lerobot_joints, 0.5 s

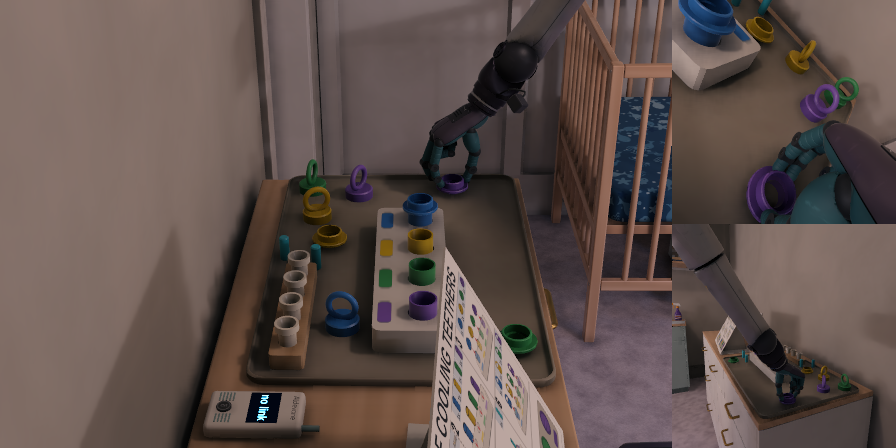R joints 72 78 37 96 18 -1 -95, 483 -249 33, 0 0 -100, 99 17 0, 35, tips 15 21 124, 24 71 125, 6 71 125, -10 40 63, -21 40 57. Torso joints 892. Base. Camera 665 1368 839, 2 -87 -48, -100 0 -4
{"j1.pos": 71.9, "j2.pos": 78.1, "j3.pos": 37.1, "j4.pos": 95.7, "j5.pos": 18.5, "j6.pos": -1.2, "j7.pos": -94.8, "grip.pos": 36, "thumb_x.pos": 15.4, "thumb_y.pos": 21.4, "thumb_z.pos": 124.0, "index_x.pos": 23.9, "index_y.pos": 70.9, "index_z.pos": 125.1, "middle_x.pos": 6.4, "middle_y.pos": 71.4, "middle_z.pos": 125.0, "ring_x.pos": -10.1, "ring_y.pos": 40.3, "ring_z.pos": 63.4, "little_x.pos": -21.2, "little_y.pos": 39.8, "little_z.pos": 56.7, "t1.pos": 892.3, "forward.pos": 0.0, "left.pos": 0.0, "turn_left.pos": 0.0}

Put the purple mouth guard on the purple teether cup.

{"j1.pos": 69.3, "j2.pos": 68.4, "j3.pos": 38.0, "j4.pos": 103.3, "j5.pos": 21.8, "j6.pos": -2.5, "j7.pos": -90.1, "grip.pos": 21, "thumb_x.pos": 16.1, "thumb_y.pos": 36.0, "thumb_z.pos": 121.3, "index_x.pos": 22.8, "index_y.pos": 64.0, "index_z.pos": 124.1, "middle_x.pos": 6.4, "middle_y.pos": 63.4, "middle_z.pos": 123.0, "ring_x.pos": -10.0, "ring_y.pos": 40.3, "ring_z.pos": 58.9, "little_x.pos": -21.2, "little_y.pos": 39.9, "little_z.pos": 54.3, "t1.pos": 892.4, "forward.pos": -0.1, "left.pos": 0.1, "turn_left.pos": 0.0}
